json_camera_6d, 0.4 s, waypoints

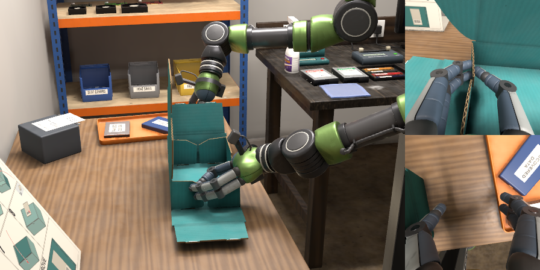R -26 -20 1475, -32 88 36, -8 -40 91, 99, tips 0 -59 146, 12 57 147, -12 58 147. L -8 111 1171, -90 44 5, -11 -34 93, 0, tips 0 9 145, 12 -7 147, -12 -6 147. Base. Camera 596, -2 -92 -38
{"right": {"position": [-0.026, -0.020, 1.475], "rotation": [-0.946, -0.261, -0.193, -0.077, -0.397, 0.914], "gripper": 0.099, "thumb": [0.000, -0.059, 0.146], "index": [0.012, 0.057, 0.147], "middle": [-0.012, 0.058, 0.147]}, "left": {"position": [-0.008, 0.111, 1.171], "rotation": [-0.432, -0.831, -0.351, -0.112, -0.337, 0.935], "gripper": 0.000, "thumb": [0.000, 0.009, 0.145], "index": [0.012, -0.007, 0.147], "middle": [-0.012, -0.006, 0.147]}, "base": [0.000, 0.000, 0.000]}

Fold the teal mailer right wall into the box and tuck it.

{"right": {"position": [-0.026, -0.020, 1.475], "rotation": [-0.946, -0.261, -0.193, -0.076, -0.398, 0.914], "gripper": 0.100, "thumb": [0.000, -0.060, 0.145], "index": [0.012, 0.058, 0.147], "middle": [-0.012, 0.058, 0.147]}, "left": {"position": [-0.012, 0.112, 1.169], "rotation": [-0.397, -0.850, -0.347, -0.113, -0.330, 0.937], "gripper": 0.000, "thumb": [0.000, 0.000, 0.141], "index": [0.012, 0.000, 0.143], "middle": [-0.012, 0.003, 0.143]}, "base": [0.000, 0.000, 0.000]}
